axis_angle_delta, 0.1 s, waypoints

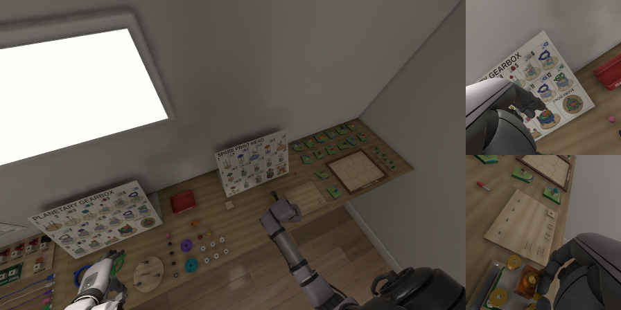R 271 -347 104, 7 16 -98, -27 -95 -17, 0, tips 15 36 109, 21 53 110, 5 44 64, -12 42 57, -28 39 52. L 369 319 271, 0 0 -100, -100 0 0, 96, tips 15 12 123, 26 -105 124, 5 -106 125, -16 -106 122, -40 -102 103. Base. Head -28 58. Camera 221 -32 961, 47 -25 -85, -47 -88 0

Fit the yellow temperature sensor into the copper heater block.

right position: 0.0 0.0 0.0; thumb: 0.0 -0.2 0.0; index: 0.0 0.2 0.0; middle: 0.0 0.0 0.0; ring: 0.0 -0.1 0.1; little: 0.0 0.0 0.0
left position: 0.0 0.0 0.0
base: 0.0 0.0 0.0
head: 0.4 0.1
